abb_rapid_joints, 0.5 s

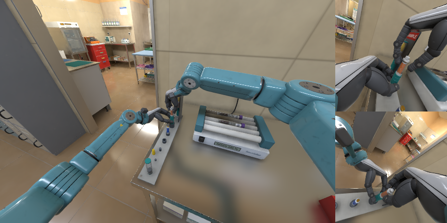R joints 105 32 -89 89 70 -66 42, 618 -116 126, 0 -1 -100, 94 33 -1, 17, tips 15 30 125, 24 63 125, 7 61 125. L joints 64 3 -47 56 -91 42 -160, 620 -113 58, -28 -86 -43, -95 31 0, 15, tips 16 -31 124, 21 -60 125, 4 -61 125. Torso joints 260. Base. Head -10 36. Camera 173 -15 449, 79 -14 -59, -17 -99 0
T_ROB_R: MoveAbsJ [104.6,32.5,-89.0,89.0,70.2,-65.6,41.7], vmax, fine, tool0;
T_ROB_R: g_MoveTo 17.3;
T_ROB_R: Set_thumb [14.6,29.7,124.5];
T_ROB_R: Set_index [23.9,62.5,125.1];
T_ROB_R: Set_middle [6.7,61.4,125.4];
T_ROB_L: MoveAbsJ [64.3,3.4,-46.9,55.7,-91.2,42.2,-160.1], vmax, fine, tool0;
T_ROB_L: g_MoveTo 14.8;
T_ROB_L: Set_thumb [15.6,-30.5,124.2];
T_ROB_L: Set_index [21.3,-59.7,125.4];
T_ROB_L: Set_middle [4.4,-61.0,124.9];
Set_torso [259.9];
Set_base [0.0,0.0,0.0];
Set_head [-9.9,36.5];

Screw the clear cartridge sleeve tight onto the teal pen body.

T_ROB_R: MoveAbsJ [97.2,27.0,-75.9,62.7,105.3,-71.7,-40.2], vmax, fine, tool0;
T_ROB_R: g_MoveTo 13.7;
T_ROB_R: Set_thumb [14.6,34.2,124.5];
T_ROB_R: Set_index [23.9,60.8,125.1];
T_ROB_R: Set_middle [6.8,60.4,125.4];
T_ROB_L: MoveAbsJ [64.2,3.4,-46.9,55.5,-91.1,42.2,-160.2], vmax, fine, tool0;
T_ROB_L: g_MoveTo 0.1;
T_ROB_L: Set_thumb [16.8,-42.6,120.9];
T_ROB_L: Set_index [20.2,-51.1,122.6];
T_ROB_L: Set_middle [3.9,-56.4,123.2];
Set_base [-0.1,0.3,0.0];
